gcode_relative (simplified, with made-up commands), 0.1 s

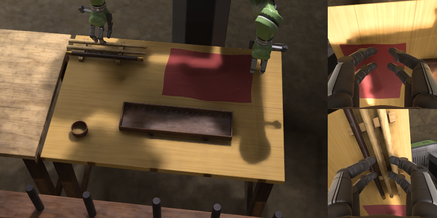R 305 -388 82, 12 1 -99, -97 23 -11, 25, tips 18 -21 147, 18 20 146, -18 20 146, -18 -20 146. L 419 250 120, -1 -1 -100, 100 -7 -1, 22, tips 18 19 147, 18 -19 146, -18 -19 147, -18 19 147. Base. Camera 1654 54 1589, -56 -8 -83, -13 99 -1

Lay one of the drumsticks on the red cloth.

T1 G91 G1 X-3.3 Y0.0 Z-0.6 A-0.2 B-1.1 C1.9 S25.5
T2 G91 G1 X0.0 Y0.0 Z0.0 A0.0 B0.0 C0.0 S22.2
